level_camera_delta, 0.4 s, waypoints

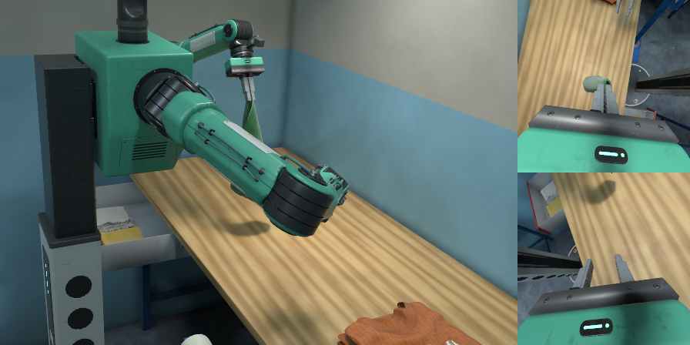R 133 689 1376, -30 77 56, 95 22 21, 42. L 2 456 1738, 23 87 -44, -88 0 -47, 3. Base. Camera 1696, 2 37 93, 100 -6 0

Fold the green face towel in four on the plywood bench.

R495501510510504498500 L504500500500488500498 B500500500
